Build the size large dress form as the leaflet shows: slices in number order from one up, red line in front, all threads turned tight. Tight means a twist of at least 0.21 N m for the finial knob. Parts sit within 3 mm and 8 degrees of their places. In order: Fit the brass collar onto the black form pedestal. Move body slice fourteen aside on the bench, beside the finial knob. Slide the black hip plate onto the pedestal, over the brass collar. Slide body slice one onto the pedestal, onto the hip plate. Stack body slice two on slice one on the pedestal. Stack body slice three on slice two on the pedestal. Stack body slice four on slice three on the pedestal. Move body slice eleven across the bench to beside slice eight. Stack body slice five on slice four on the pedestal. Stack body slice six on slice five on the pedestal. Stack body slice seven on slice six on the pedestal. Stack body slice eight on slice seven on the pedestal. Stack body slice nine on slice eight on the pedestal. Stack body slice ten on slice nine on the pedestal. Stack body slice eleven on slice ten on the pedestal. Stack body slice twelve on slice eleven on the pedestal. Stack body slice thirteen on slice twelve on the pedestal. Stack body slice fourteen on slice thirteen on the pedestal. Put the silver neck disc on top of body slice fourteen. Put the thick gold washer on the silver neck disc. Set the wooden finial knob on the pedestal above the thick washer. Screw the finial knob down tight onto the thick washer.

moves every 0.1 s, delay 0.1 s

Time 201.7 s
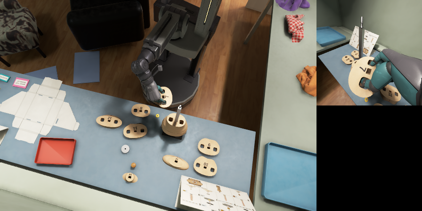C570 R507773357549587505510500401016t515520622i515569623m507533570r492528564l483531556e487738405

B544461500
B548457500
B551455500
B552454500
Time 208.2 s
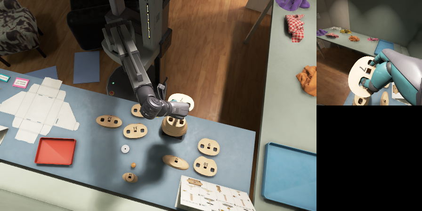C570 R530737336513587547597498477016t516520622i515569623m507533570r492528564l483531556e486705337

R498517499
R498512500
R498505500
hold
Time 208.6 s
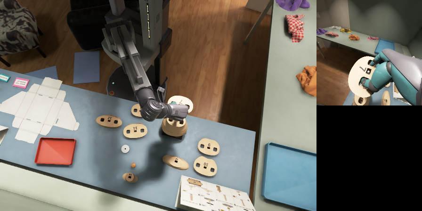C570 R530743336513587547597498477016t516520622i515569623m507533570r492528564l483531556e486711337

hold
hold
R499502500
R499505500499501500500t502532489i505468490
R499507500
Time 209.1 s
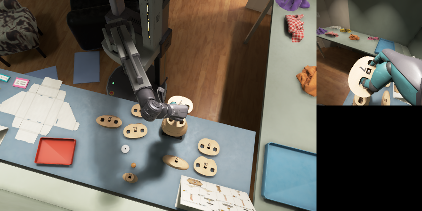C570 R530744336513587547597498477016t516520622i515569623m507533570r492528564l483531556e486712337

R499506499
R498503499
hold
Rt503533488
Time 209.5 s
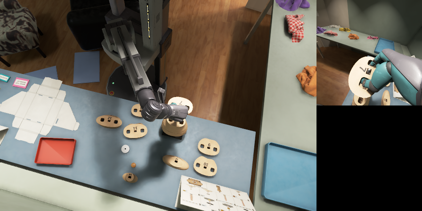C570 R530747336513588546597498476016t515520622i515569623m507533570r492528564l483531556e486714338

hold
R498501500
R498507500
R498516499
R498528499
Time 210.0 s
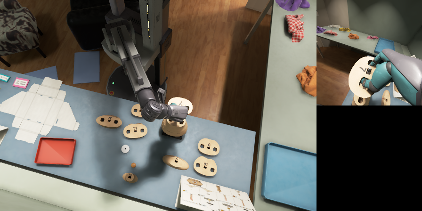C570 R530749336513588546597498476016t515520622i515569623m507533570r492528564l483531556e486715338

R498540499
R498548500
R498551500
R498551499
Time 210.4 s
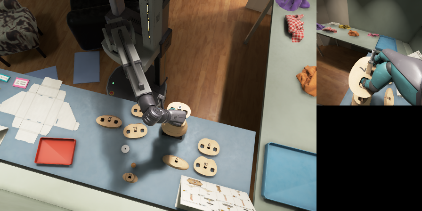C570 R530767336513587547597498476016t515520622i515569623m507533570r492528564l483531556e486729338

R498551499
R498550500500500500500
R498546500
R498538499
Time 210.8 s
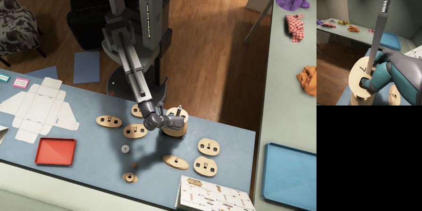C570 R530789336513587547597498476016t515520622i515569623m507533570r492528564l483531556e486748339

R498531499
R498522500t504533488
R498514500t503526492i504476494
R498507499t501509499i501492499r500500499l500500501
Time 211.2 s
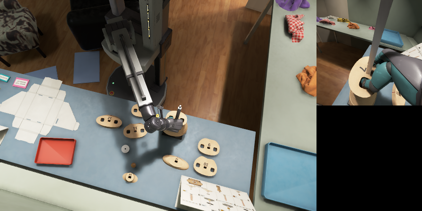C570 R530801336513587547597498476016t515520622i515569623m507533570r492528564l483531556e485760339

R499503499t500499500i499500500r500500499l499500500
Ri499500500r499500500l501500500
Rt499499500i500501500r499500500l501500500
Rr500500501l501500500
Rt499497500i500502500r501500500
Rt499495499i500507499m500500504r500500503l500500504
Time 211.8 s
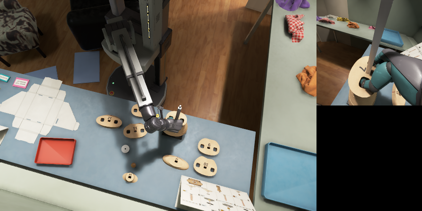C570 R530803336513588546597498476020t516518622i515572623m507533570r492528565l483530556e486761339

R498500500t498494499i500508499m500501506r499501507l500501509
Ri500506500m499502511r499501508l500500507
Ri500502500m500501506r499504511l499501509
Rm500500507r499504510
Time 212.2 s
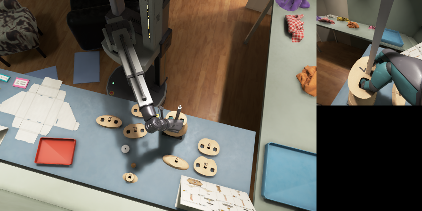C570 R530803335513588546597499476025t516517622i515580623m507534578r492529572l483531563e486761339

Rt497493499m500501506r499505510l500501505
Rm499502506l500501504
Rm500501503r499503505
Rt497492499m500501502
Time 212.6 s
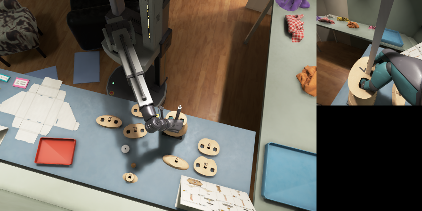C570 R530803335513588546597499476025t516518622i515579623m506535585r491533580l482532570e486761339

Rt497491499m500501501r500501503
Rt497491498r500501503
hold
Rt497491497r500501502
Rt497491497r500500501
Rt497489497
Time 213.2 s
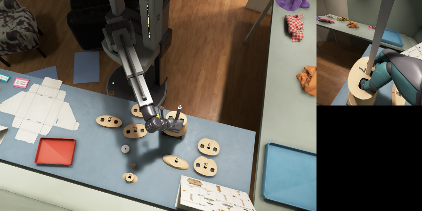C570 R531803335513588546597499476026t516517622i515579623m506536586r491533580l482532571e486761339

Rt497488497r500500501
Rt496486496r500500501
Rr500500501
hold
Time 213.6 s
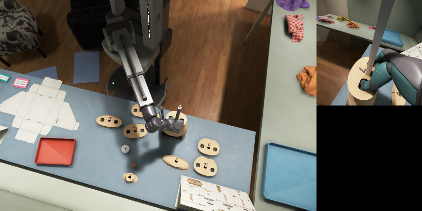C570 R531803335513588546597499476027t515516622i515579623m506536586r491532579l482532571e486761339

Rt498490499i500498500r500500499l500500499
R493497499t500505499i502486499m500499496r500499496l501500497
R493492496t501518496i503474496m500498496l502499496
R492482491t499486500i500508500m500500499r500499500l501500499
R487476485500502499500t498489499i499517500m500501503r500500502l500501502
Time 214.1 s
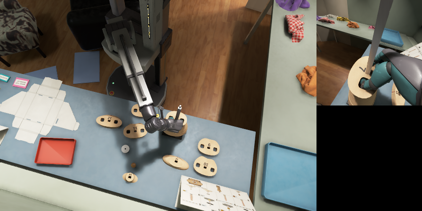C570 R530802335513588546597499476018t517519623i516569623m506535584r492531576l482532568e486761339

R472477480500507499500t497488499i499518499l500501502
R458484481501511499500i499511499l500501502
R449493484501513500500t499500500i499501500l500500502
R445502487500515500500t500502500i500497500
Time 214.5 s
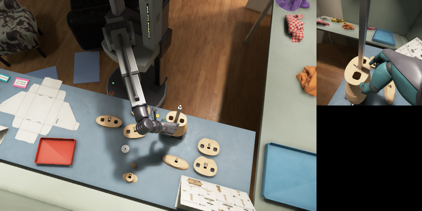C570 R519793328518587545594498467039t515508622i515588622m506536586r492531578l482532569e475754335

R444507488500516500500
R444510489500517500500
R445512490500518500500t500501500
R445513491500518500500
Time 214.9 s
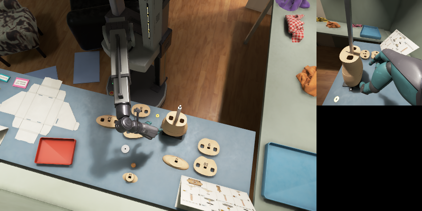C570 R497796322528587540584498446036t515510622i515585622m506536587r492531579l482532571e453756339

R446514492500519500500
R448515493500519500500
R450515494500519501500
R450515495500519501500
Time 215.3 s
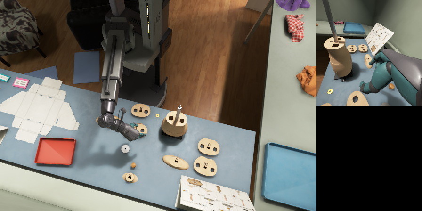C570 R474801318539587531566497425035t515511622i515585622m506536587r492531579l482532571e434761347

R453515496500519501500
R453515496500520500500
R454515497500520500500
R455514498500519501500
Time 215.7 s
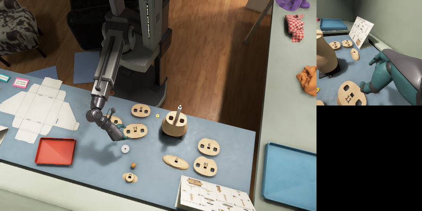C570 R454808316547586519541498409035t515511622i515585622m506536587r492531579l482532571e420767355

R456514499500519501500
R456515500500519501500
R456514500500520500500
R458514500500520500500
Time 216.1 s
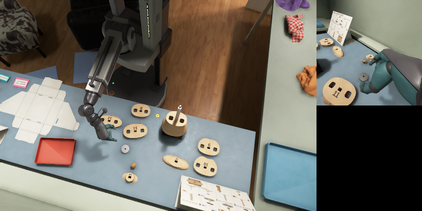C570 R435814315550586506514498401035t515511622i515585622m506536587r492531579l482532571e409772363

R458514501500519501500
R458514502500519501500
R458514503500520501500
R458514504500520501500
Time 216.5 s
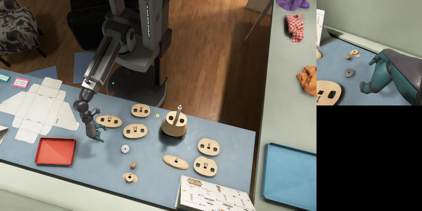C570 R417820314550586491486498401035t515511622i515585622m506536587r492531579l482532571e402776370

R459513505500519500500
R458513505500519500500
R459512506500519501500
R459512507500520501500
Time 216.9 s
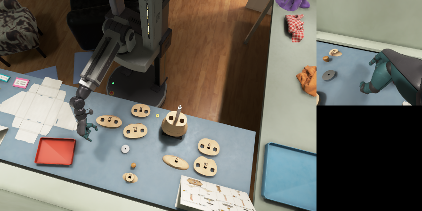C570 R399826316546586478458499409035t515511622i515585622m506536587r492531579l482532571e395781376

R459512508500520501500
R458512509500520501500
R457512510500520500500
R457511512501520500500
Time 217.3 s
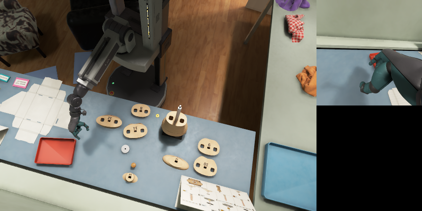C570 R381831319537586465434499425035t515511622i515585622m506536587r492531579l482532571e390785381

R458510513501519501500
R457510514500519501500
R456510516500520500500
R455509519501520500500
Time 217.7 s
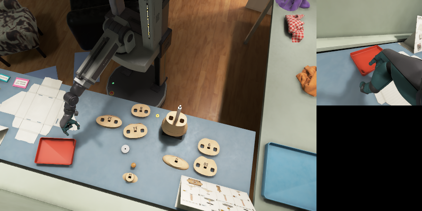C570 R363835324527586457416499446035t515511622i515585622m506536587r492531579l482532571e384789384

R455508521501519501500
R453508523501520501500
R454508525500520501500
R453507528500519500500
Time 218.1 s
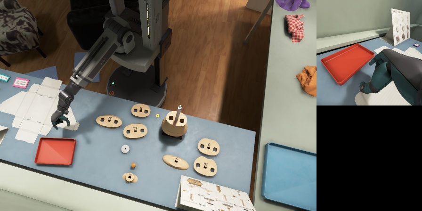C570 R343839333514586451404500472035t515511622i515585622m506536587r492531579l482532571e376791388

R455507529501518500500
R456507530501517501500
R462509527501514501500
R469511522501512500500
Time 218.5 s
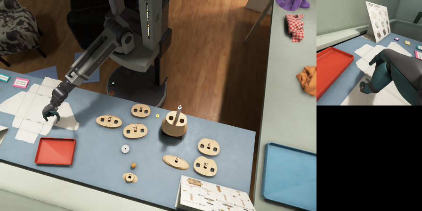C570 R323842346501586449400500498035t515511622i515585622m506536587r492531579l482532571e367794392

R480513513501509500500
R490513505501505501500
R497508501500502501500
hold
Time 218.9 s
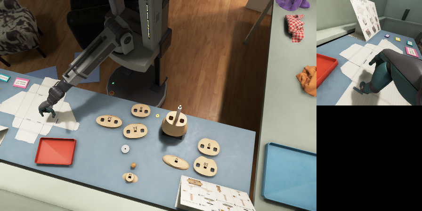C570 R314847352495586450401500511035t515511622i515585622m506536587r492531579l482532571e362798394

hold
R499500499
hold
hold
R500501499
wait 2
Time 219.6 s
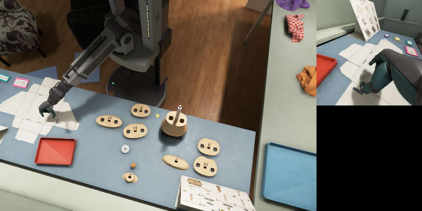C570 R313848352494586450401500512035t515511622i515585622m506536587r492531579l482532571e362799394

R500500500
B499501500
B497504500
B494509500
B490513500
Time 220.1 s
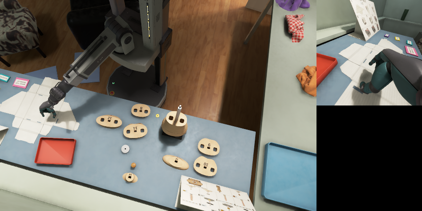C570 R315848353494586450401500512035t515511622i515585622m506536587r492531579l482532571e363799394

B487517500
B484521500
B481525500
B479528500
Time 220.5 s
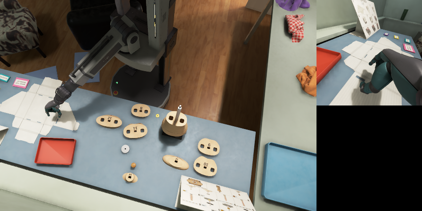C570 R325848354494586450401500512035t515511622i515585622m506536587r492531579l482532571e372799395

B476532500
B474535499
B471538499
B469541500
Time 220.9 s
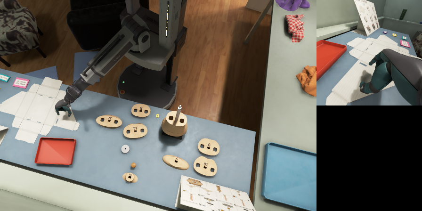C570 R342848356494586450401500512035t515511622i515585622m506536587r492531579l482532571e388799397

B467544500
B466545500
B464548500
B464548499
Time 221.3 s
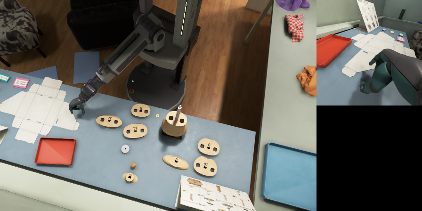C570 R366848359494586450401500512035t515511622i515585622m506536587r492531579l482532571e411799400

B463550499
B462550500
B462550500
B462550500
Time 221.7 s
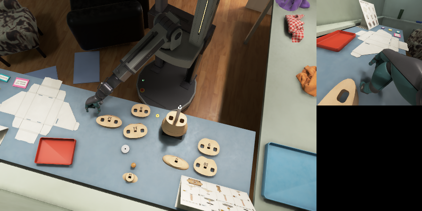C570 R392848362494586450401500512035t515511622i515585622m506536587r492531579l482532571e437799403

B462550500
B463550499
B465547499
B465547500
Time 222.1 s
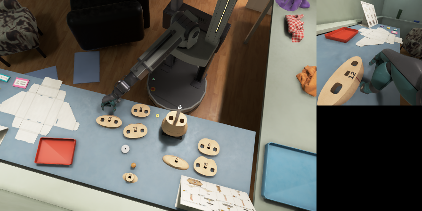C570 R419848365494586450401500512035t515511622i515585622m506536587r492531579l482532571e464799406

B466544500
B467543500
B470540500
B472537500
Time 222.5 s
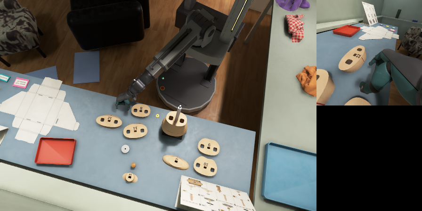C570 R442848368494586450401500512035t515511622i515585622m506536587r492531579l482532571e488799409

B474534499
B477531499
B479528500
B482523500
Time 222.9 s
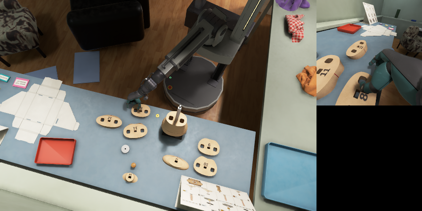C570 R460848370493586450401500512035t515511622i515585622m506536587r492531579l482532571e507799411

B485520500
B489516500
B491512500
B494507500
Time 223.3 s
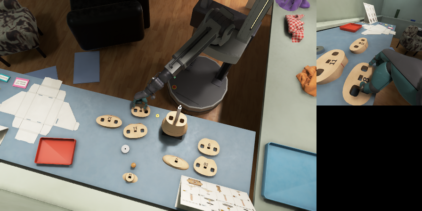C570 R470848371493586450401500512035t515511622i515585622m506536587r492531579l482532571e517799412

hold
hold
hold
hold
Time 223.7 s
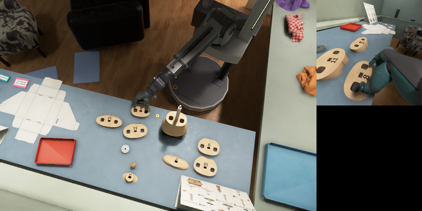C570 R471848371494586450401500512035t515511622i515585622m506536587r492531579l482532571e520799412

hold
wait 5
R499506497
R499511494500499500500
R499515492
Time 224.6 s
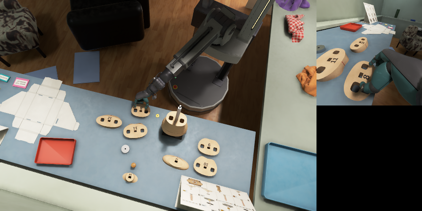C570 R471849371494586450401500512035t515511622i515585622m506536587r492531579l482532571e520799412

R499516491501499499500
R499514492
R499512493i499493500
R499510494t499504500i499490500
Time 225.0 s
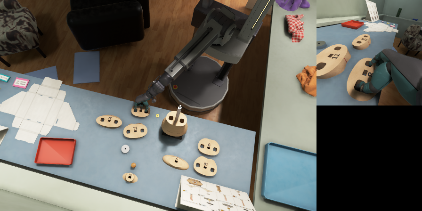C570 R471855367495587450401500511035t516511622i515585622m506536587r492531579l482532571e518804409

R499508495t499507500i500490500
Rt499510500i500493500
Rt499504500i500500501
Rt500508499i502488500m500499498r500500497l500500499
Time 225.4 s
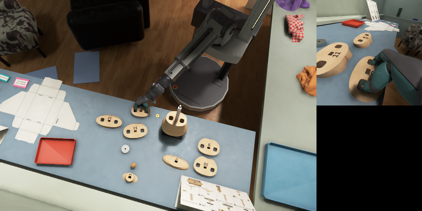C570 R471857366495587451401500511028t516514622i515577623m506536587r491531579l482532571e518807407

Rt501520496i503475496m500498496r500499496l501499497
Rt502529492i505466491m500498496l502499496
Rt502530492m500498496r500499496l502499496
Rt502535489i504465490m500498496r500499496l502499496
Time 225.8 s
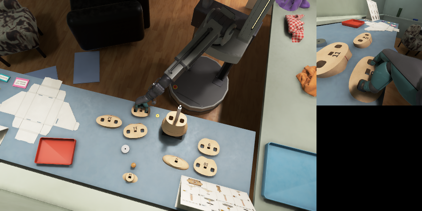C570 R471857366495587451401500511025t516514622i516574623m506535583r491531577l483531568e518807407

Rt502536489m500499496r500499496l501499496
R499502498t502535489m500499496r501499496l501499496
R499496498m500499496r501499496l501500497
R499488499m500499496r501499496l501500497
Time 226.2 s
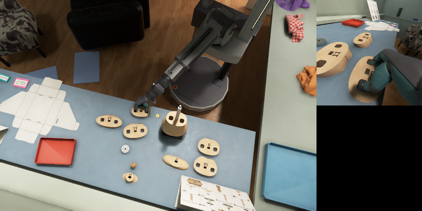C570 R471857366495587451401500511024t517515622i518573623m506533579r491530573l484530563e518807407

R500476499t503531491i501468491m500499496r500499496l500500498
R502465499t503522495i498477495m501499496r500499496l500500498
R509456495t504517497i498482497m501500496r500499496
R516451492500501500500t503519496i499481497r500499496l500501499
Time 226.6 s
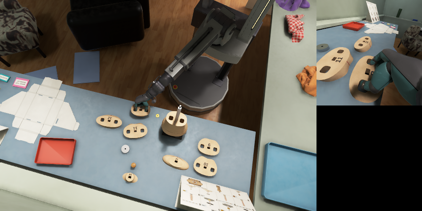C570 R471848365495587451401500511023t516515622i517574623m507532574r492529569l484530559e519799407

R521449491501501500500t502523495i502478496m500501498r500500496l500501499
R522451491501501500500t501526493i503474494m500501498
R523451491501502500500t502529492i505471493r500500497
R524451491501502500500t502533491i505469492r500500497
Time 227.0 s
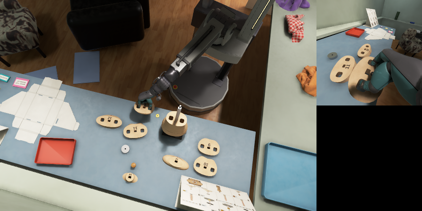C570 R480826362494587452401500512024t518514622i514574623m507532570r492528566l484531557e527781405

R525451492t502536489i506466490
R525452493501501499500
R525451494501502499500i502465490
R526452494501502500500t507535489i491465488
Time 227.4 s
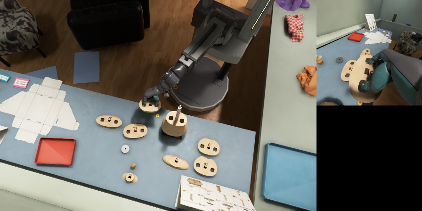C570 R490805359493588453401500515023t514515622i529572624m507533570r492528565l484531557e536763402

R527453495501502500500t513535489i487465488
R528454496501502499500t517534489i486464487
R529453497501502499500t516535488i498465488
R531455497t506536488i504468491
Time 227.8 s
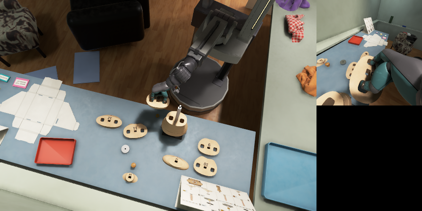C570 R502784358492589455402500518024t519514623i516573623m507533570r492528565l484531557e547746400

R533458497501501500500t498535489
R536459497501501500500t493534489
R538462496501501499500
R539464494501501499500t495534489i504467490
